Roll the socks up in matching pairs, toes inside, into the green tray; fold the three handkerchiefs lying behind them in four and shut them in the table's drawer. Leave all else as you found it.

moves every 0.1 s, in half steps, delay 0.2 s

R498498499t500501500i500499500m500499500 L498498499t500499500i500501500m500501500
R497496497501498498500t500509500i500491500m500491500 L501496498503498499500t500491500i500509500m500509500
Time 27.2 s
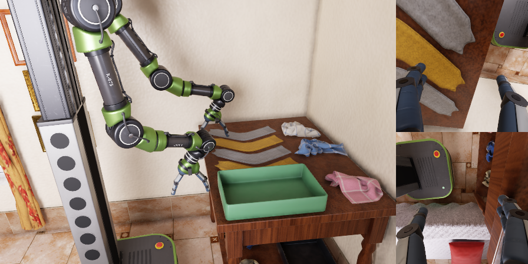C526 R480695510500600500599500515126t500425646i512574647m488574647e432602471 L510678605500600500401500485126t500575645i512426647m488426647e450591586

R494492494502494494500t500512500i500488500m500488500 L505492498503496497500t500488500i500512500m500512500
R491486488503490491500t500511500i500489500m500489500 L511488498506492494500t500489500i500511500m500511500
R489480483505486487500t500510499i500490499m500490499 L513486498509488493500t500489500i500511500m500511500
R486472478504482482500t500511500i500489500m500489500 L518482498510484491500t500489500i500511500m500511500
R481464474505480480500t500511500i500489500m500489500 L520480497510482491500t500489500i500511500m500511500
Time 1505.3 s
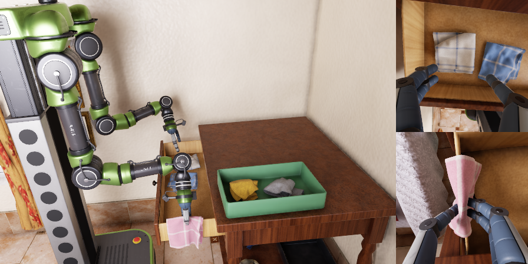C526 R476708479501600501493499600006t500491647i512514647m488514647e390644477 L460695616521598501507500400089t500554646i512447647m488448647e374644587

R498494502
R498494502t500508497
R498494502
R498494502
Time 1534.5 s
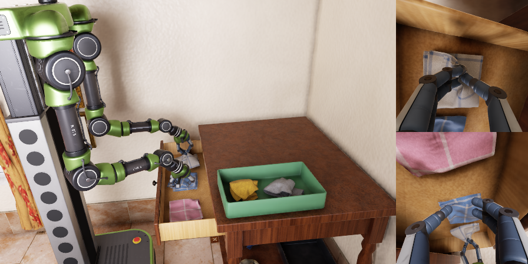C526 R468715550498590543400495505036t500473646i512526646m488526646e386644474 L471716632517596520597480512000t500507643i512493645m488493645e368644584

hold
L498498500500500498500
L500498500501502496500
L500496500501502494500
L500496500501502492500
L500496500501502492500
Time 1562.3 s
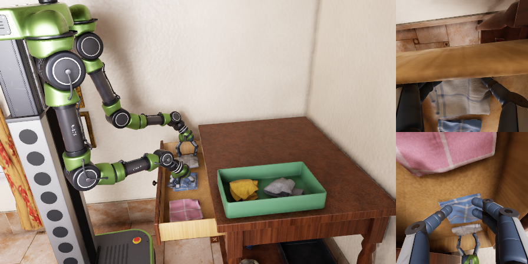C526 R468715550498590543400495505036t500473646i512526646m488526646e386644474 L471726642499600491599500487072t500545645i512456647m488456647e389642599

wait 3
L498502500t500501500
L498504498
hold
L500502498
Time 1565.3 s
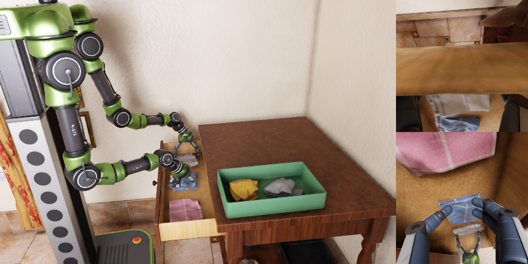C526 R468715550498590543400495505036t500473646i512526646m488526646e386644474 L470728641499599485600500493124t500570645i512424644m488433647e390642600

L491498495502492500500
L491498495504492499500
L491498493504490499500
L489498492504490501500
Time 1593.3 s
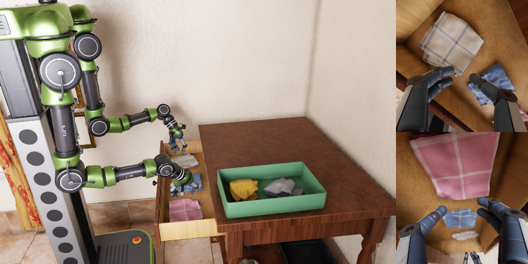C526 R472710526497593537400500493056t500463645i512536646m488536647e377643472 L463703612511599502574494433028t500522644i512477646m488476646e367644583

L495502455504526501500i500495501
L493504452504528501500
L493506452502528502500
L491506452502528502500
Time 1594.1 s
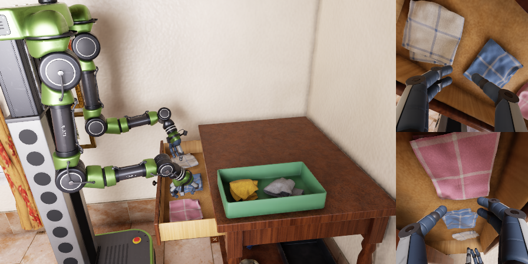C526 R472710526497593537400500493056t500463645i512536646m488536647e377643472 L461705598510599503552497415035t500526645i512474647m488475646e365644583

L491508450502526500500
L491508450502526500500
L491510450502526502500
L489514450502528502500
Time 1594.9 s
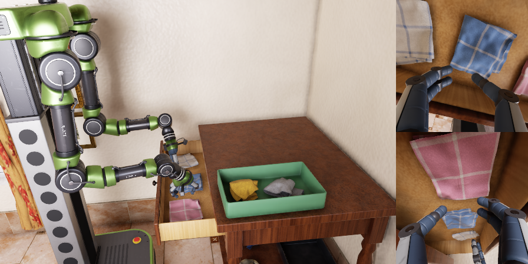C526 R472710526497593537400500493056t500463645i512536646m488536647e377643472 L459708582510599503525501403035t500526645i512474647m488475646e364644585

L487534453500524500500
L486534457500522502500
L488532462500518502500
L489528466500516500500
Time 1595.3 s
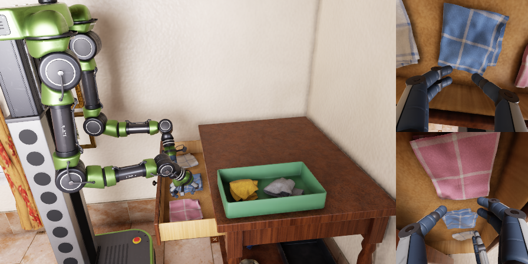C526 R472710526497593537400500493056t500463645i512536646m488536647e377643472 L457714575509600502511501401035t500526645i512474647m488475646e365644586

L491526468500514500500
L492522472500514500500
L493518477
L494510485500508500500
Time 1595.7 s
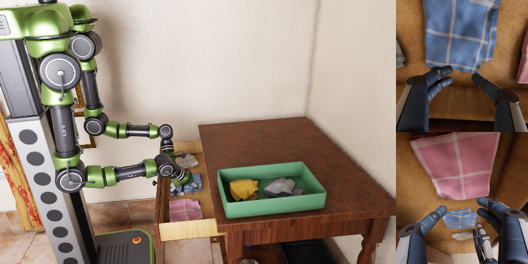C526 R472710526497593537400500493056t500463645i512536646m488536647e377643472 L456718569509600502503502400035t500526645i512474647m488475646e366644586

hold
hold
L498500500
hold
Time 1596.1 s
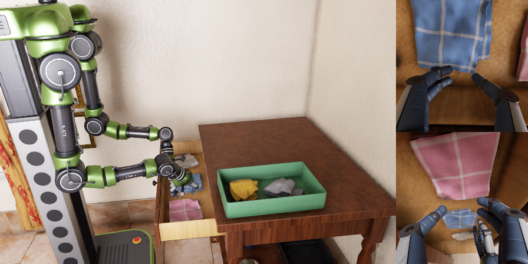C526 R472710526497593537400500493056t500463645i512536646m488536647e377643472 L455720567509600502498502400035t500526645i512474647m488475646e366644586

hold
L500502500
L500506500500502500500
L498510500
L498512502500504502500
L498514502500504502500
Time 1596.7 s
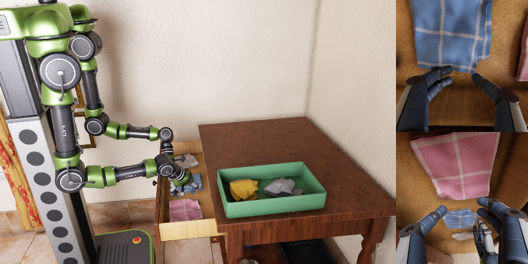C526 R472710526497593537400500493056t500463645i512536646m488536647e377643472 L455721567509600501498502400035t500526645i512474647m488475646e367644586

L498516502500504502500
L498516502500504502500
L498516502500506502500
L500516502
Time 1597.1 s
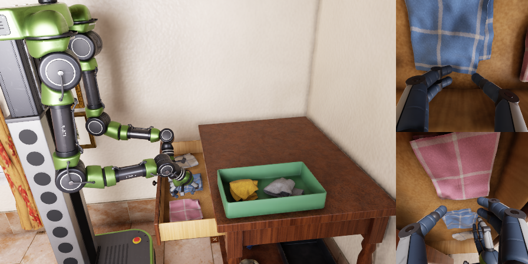C526 R472710526497593537400500493056t500463645i512536646m488536647e377643472 L455723567508600501496501400035t500526645i512474647m488475646e368644586

L500516502500506500500
L500514502
L500512500
L500508500500502500500
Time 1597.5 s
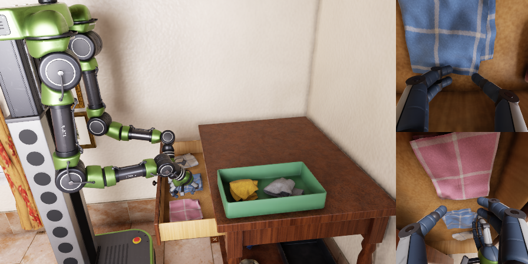C526 R472710526497593537400500493056t500463645i512536646m488536647e377643472 L455726568507600501493501400035t500526645i512474647m488475646e370644586

L498504500
hold
hold
hold
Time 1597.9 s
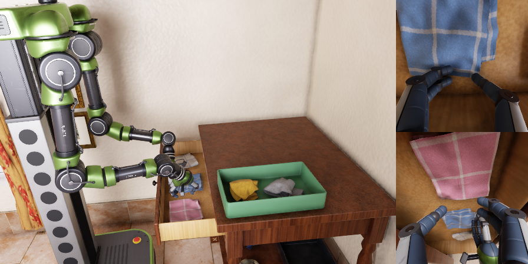C526 R472710526497593537400500493056t500463645i512536646m488536647e377643472 L455727568507600501492501400035t500526645i512474647m488475646e371644586

L498502500
L498504500
L500506500
L500508500
L500506500t500501501
L498504500t500502501
L498504502502500500500m500499501
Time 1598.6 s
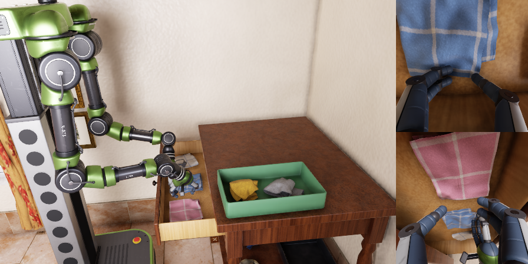C526 R472710526497593537400500493056t500463645i512536646m488536647e377643472 L455728568507600500492501400035t500526645i512474647m488474646e371644586

hold
hold
L498504500t500502501
hold
L498502500t500503501
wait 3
L498504502t500497499i500503499m500503499
L499504504t500491497i500507498m500508498
L499504506t500482494i500514496m500515496
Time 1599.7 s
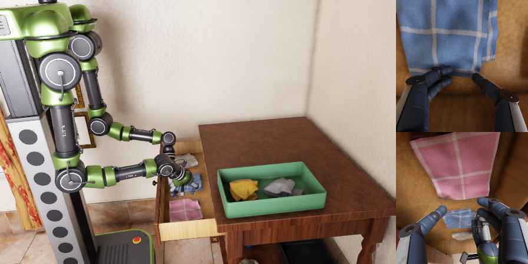C526 R472710526497593537400500493056t500463645i512536646m488536647e377643472 L455727568507600501492501400035t500527645i512474647m488474647e371644586

L499502506t500473489i500521493m500521493
L499500506t500474488i500521492m500521492
L499500508t500484493i500515495m500514495
L499502508t500517509i500489506m500489506
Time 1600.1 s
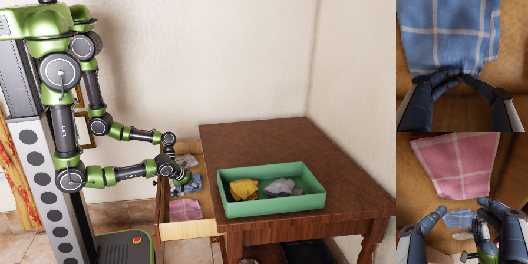C526 R472710526497593537400500493056t500463645i512536646m488536647e377643472 L455728568507600501492502400000t500505638i512491642m488491642e371644586

L499504508t500517509
L501506506t500513507i500491504m500492504
L501506508t500501502i500500501m500498502
L499508508t500488496i500510497m500508498
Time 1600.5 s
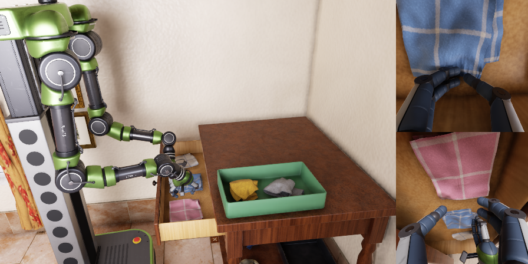C526 R472710526497593537400500493056t500463645i512536646m488536647e377643472 L455728570507600501492502400007t500512643i512487645m488489644e371644586

L499506508t500478488i500518492m500516493
L499504508t500476485i500520490m500519491
L499502508t500483490i500515493m500515493
L499500508
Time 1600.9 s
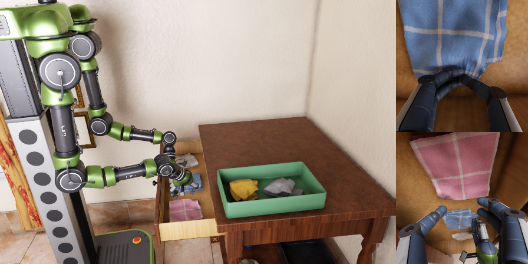C526 R472710526497593537400500493056t500463645i512536646m488536647e377643472 L455729571507600501492502400000t500501638i512496642m488496642e372644586

L499500506t500487493i500513494
L498498498t500510508i500496505m500495505
Lt500509508
Li500498504m500496505
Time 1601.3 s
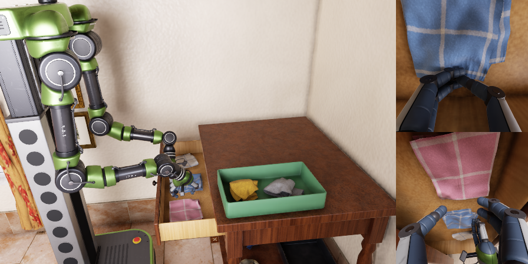C526 R472710526497593537400500493056t500463645i512536646m488536647e377643472 L456729572507600501492502400000t500499638i512497642m488498642e372644586

Lt500502504i500501502m500499503
Lt500500502i500503501m500501502
Lt500498502i500504501m500502502
L498502500t500498501i500502500m500502501
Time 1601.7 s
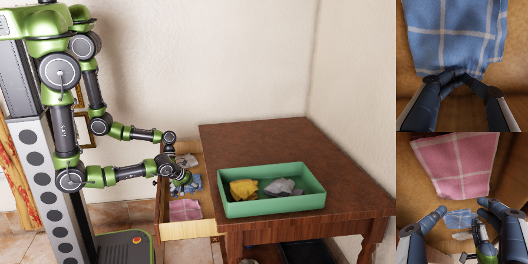C526 R472710526497593537400500493056t500463645i512536646m488536647e377643472 L455728571507600501492502400000t500504644i512496646m488497646e371644586

L498498500t500488494i500511495m500509496
L500496500t500476485i500521488m500519489
L500492500t500474482i500523486m500522487
L498490500t500489491i500510492m500509493
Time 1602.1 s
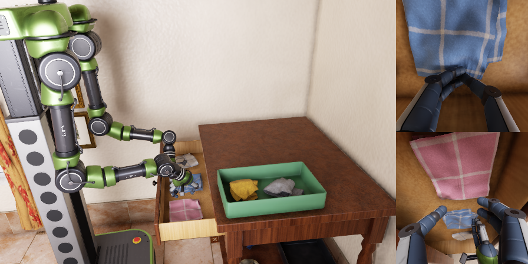C526 R472710526497593537400500493056t500463645i512536646m488536647e377643472 L455727571507600501492502400000t500502645i512497647m488498647e371644586

L498490498502500500500t500513500i500488499m500487499
L497494495t500524502i500480500m500481500
L499496494504500503500t500524504i500475502m500476502
L499498494504500503500t500521503m500481502
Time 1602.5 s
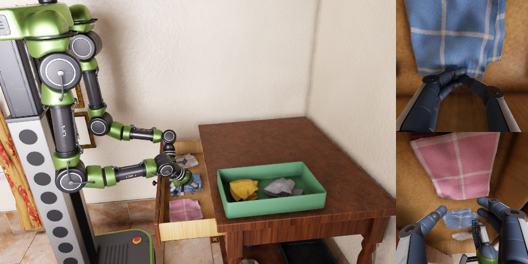C526 R472710526497593537400500493056t500463645i512536646m488536647e377643472 L456726571507600502492502400000t500503642i512495645m488495644e371644586

L499498494504500503500t500511501i500489501
L499498492504500503500
L499496492504500503500
L499496492504500503500
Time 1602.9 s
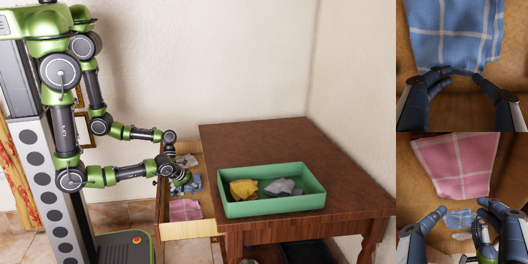C526 R472710526497593537400500493056t500463645i512536646m488536647e377643472 L455726570505600504492504400038t500528646i512473647m488473647e371644586

L499496494504500503500
L499498494504500503500
L499498494504500503500
L499498494504500503500
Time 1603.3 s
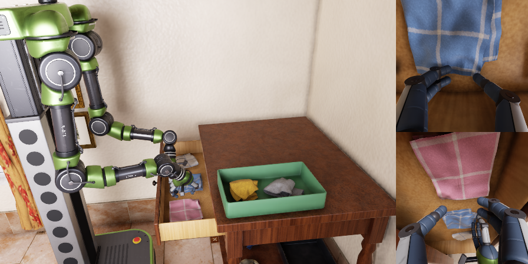C526 R472710526497593537400500493056t500463645i512536646m488536647e377643472 L455726569504600505492506401040t500529646i512472647m488472647e372644586

hold
L499502496
L498506498
L498510498
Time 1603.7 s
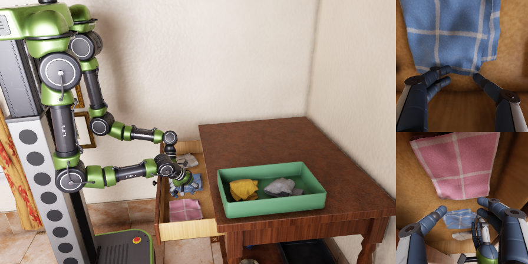C526 R472710526497593537400500493056t500463645i512536646m488536647e377643472 L455725568502600507491507401040t500529646i512472647m488472647e373644586

L498512500
L498510500
L500508500
hold
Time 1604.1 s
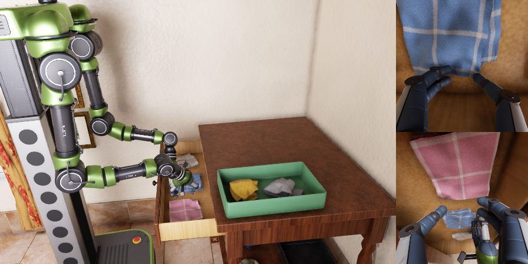C526 R472710526497593537400500493056t500463645i512536646m488536647e377643472 L455727568502600507491507401039t500529646i512472647m488472647e373644586

hold
L498506502502500500500
hold
Lt500502501
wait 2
Lt500502501
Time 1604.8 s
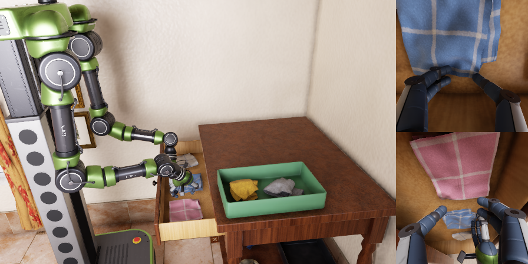C526 R472710526497593537400500493056t500463645i512536646m488536647e377643472 L456727568502600507491507401039t500528645i512472647m488472647e374644586

hold
L498504502
Lt500503501
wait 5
L498504500
hold
hold
hold
Lt500501500i500501500
L498504502t500493499i500506499m500506499
L497504504504500499500t500485496i500512497m500512497
L497502506t500474490i500520493m500520494
L497502508506500499500t500471487i500523492m500523492
L499500508t500481491m500517494
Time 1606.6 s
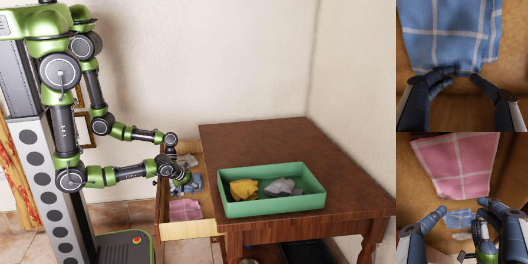C526 R472710526497593537400500493056t500463645i512536646m488536647e377643472 L456728568502600508491508401022t500519643i512480645m488479645e374644586

L499502508504500499500t500495500i500507499m500507499
L499504506504500499500t500503504i500501502m500500502
L499506506506500499500t500505505i500499503m500498503
L499506506t500506505i500498503m500497503
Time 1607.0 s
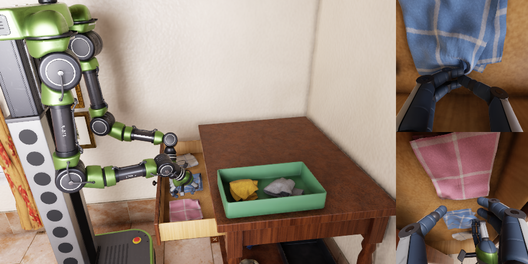C526 R472710526497593537400500493056t500463645i512536646m488536647e377643472 L456728570503599510491511401000t500502637i512494641m488494641e373644586

L499506508506500499500t500506504i500498502
L499508508506498499500t500504503i500497502m500498502
L499508508508498499500t500502502i500498502m500500501
L499506508t500499500i500501500m500503499
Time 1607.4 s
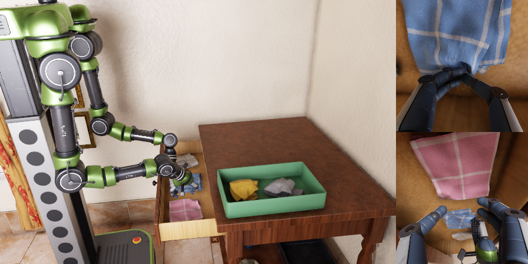C526 R472710526497593537400500493056t500463645i512536646m488536647e377643472 L456728571503599513491513401000t500506641i512494643m488491644e373644586

L498504510508500501500t500496499i500503499m500505498
L498504510508500501500t500489495i500509496m500511495
L497502508508500501500t500485492i500512495m500513494
L497502506508500499500t500482489i500515493m500516492
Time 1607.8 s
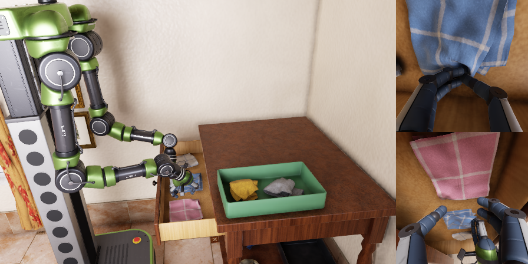C526 R472710526497593537400500493056t500463645i512536646m488536647e377643472 L456728572504598517492517402000t500504641i512495643m488494644e373644586

L497502506508500499500t500482488i500515492
Lt500482489i500515492m500515492
L497502504
hold
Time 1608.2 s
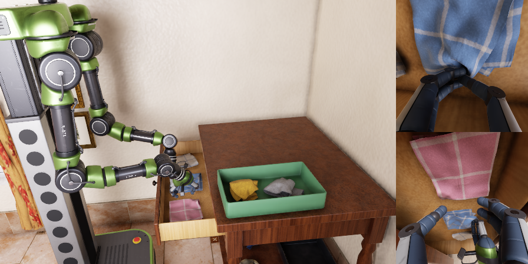C526 R472710526497593537400500493056t500463645i512536646m488536647e377643472 L456729573504598521492521403000t500501639i512498642m488498642e373644586

Li500515493
L498504502
L498498500t500507507i500496505m500497505
Li500496505
L498500500t500505505i500497504m500499503
Lt500501503i500501502m500504501
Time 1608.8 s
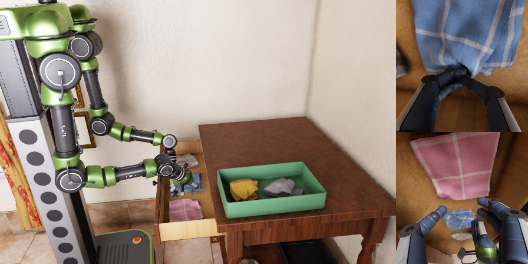C526 R472710526497593537400500493056t500463645i512536646m488536647e377643472 L456728573504597522492522403000t500501640i512499643m488497643e373644586

Lt500499502i500503501
Lt500500501i500501499m500504498
L498504502t500487493i500512494m500514493
L498498502t500477484i500521488m500523486
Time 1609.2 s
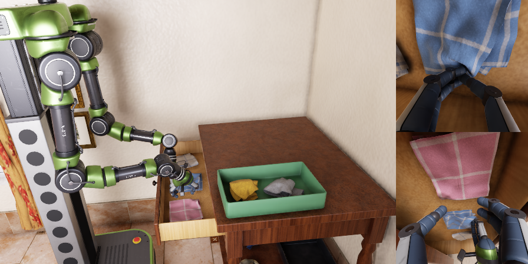C526 R472710526497593537400500493056t500463645i512536646m488536647e377643472 L456728573504597522492522403000t500502644i512498646m488496648e373644586

L498492502t500473480i500524486m500527484
L498486502t500476483i500522487m500523486
L500484500498500500500t500492493i500507495m500507494
L502484500496498499500t500517502i500484501m500484501
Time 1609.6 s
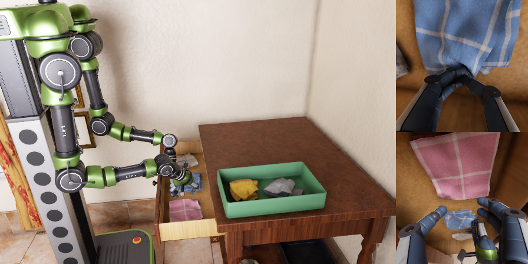C526 R472710526497593537400500493056t500463645i512536646m488536647e377643472 L456728573504597522492522403000t500498642i512500645m488500645e373644586

L504484499494498499500t500525503i500475502m500473502
L506484499492496499500t500529504i500478502
L506482499492496499500i500481502m500481502
L506482499490496498500
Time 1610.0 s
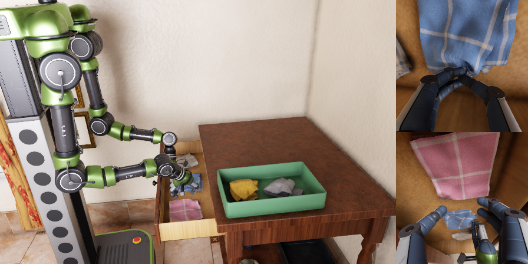C526 R472710526497593537400500493056t500463645i512536646m488536647e377643472 L456725573504598521492521402000t500508642i512491645m488491645e372644586

L506480499490496498500
L506480499490496500500m500498500
L506480499490496500500
L508480499490496500500
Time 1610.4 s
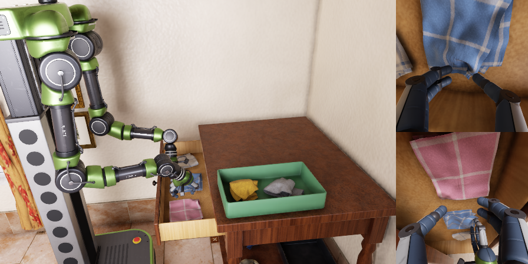C526 R472710526497593537400500493056t500463645i512536646m488536647e377643472 L457723573504599516495516401038t500528645i512473647m488473647e372644586

L506482499490496498500
L506482499492496499500
L504484499492496499500
L504486499
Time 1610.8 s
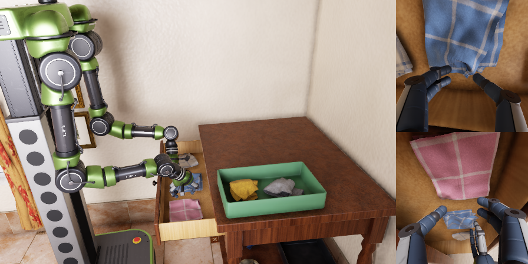C526 R472710526497593537400500493056t500463645i512536646m488536647e377643472 L459720572503599510497511401039t500529645i512472647m488472647e373644586

hold
hold
hold
L498500498t500499501i500502500m500502500
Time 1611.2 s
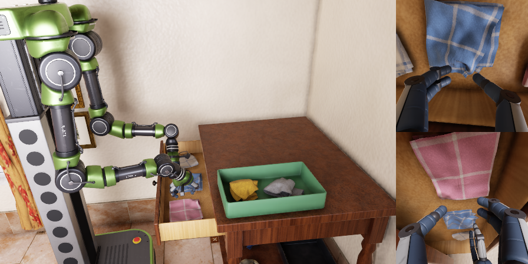C526 R472710526497593537400500493056t500463645i512536646m488536647e377643472 L459718572504600507498507400039t500529645i512472647m488472647e373644586

L497504493498498500500t500498500i500503499m500503499
L496508489t500487496i500511497m500511497
L494510485496496499500t500496499i500503499m500503499
L494512485496496499500t500488497i500509498m500509498
L494512485496496501500t500504502i500497501m500497501
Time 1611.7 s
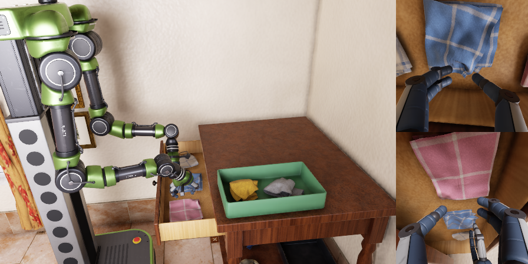C526 R472710526497593537400500493056t500463645i512536646m488536647e377643472 L459718571504600506499507400032t500525645i512476646m488476646e373644586

L494514487496496501500i500497502
L496514489496496499500i500495502m500495502
L495516491494496499500
L497516493
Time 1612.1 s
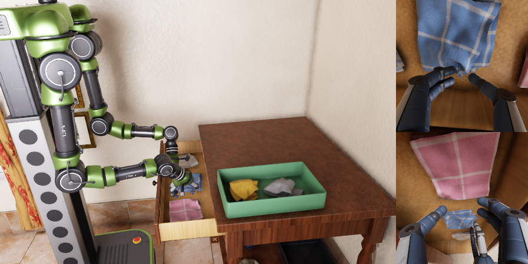C526 R472710526497593537400500493056t500463645i512536646m488536647e377643472 L459720569503600505501504400026t500522644i512479646m488478646e373644586

L499518496496498499500
L498518498498498500500
L498518500
L498516500
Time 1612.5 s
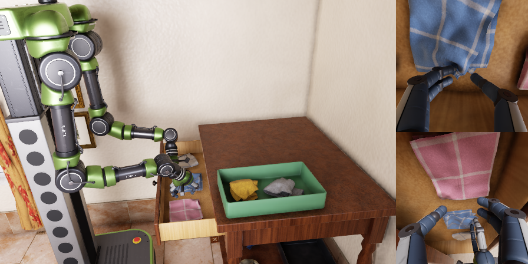C526 R472710526497593537400500493056t500463645i512536646m488536647e377643472 L458723568503600502503502400031t500525645i512476647m488476647e373644586

L500514500
L498512500
L498508500
L498504500
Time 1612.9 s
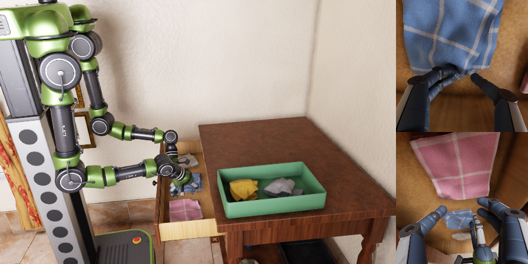C526 R472710526497593537400500493056t500463645i512536646m488536647e377643472 L458726568503600502504502400031t500525645i512476647m488476647e373644586

hold
hold
Lt500498500i500503500m500503500
Lt500495499i500505499m500505499
Lt500498500i500502500m500503500
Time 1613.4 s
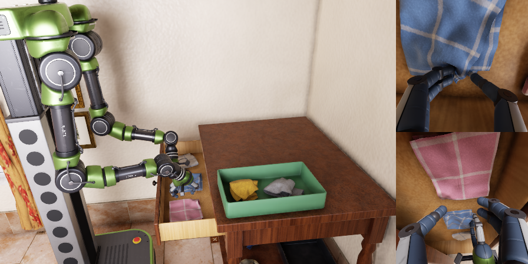C526 R472710526497593537400500493056t500463645i512536646m488536647e377643472 L458727568503600502504502400031t500525645i512476647m488476647e374644586

Lt500493498i500506498m500506498
Lt500498501i500502500m500503500
Lt500496499i500504499m500504499
Lt500488495i500510497m500510497
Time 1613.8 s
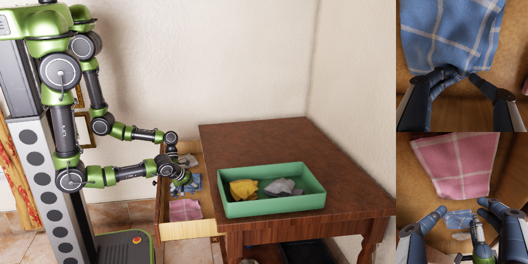C526 R472710526497593537400500493056t500463645i512536646m488536647e377643472 L458727568503600502504502400021t500519644i512481646m488481646e374644586

Lt500497499i500502500m500502500
Lt500493498i500505499m500505499
Lt500505503i500497502m500497502
Lt500494498i500506498m500506498
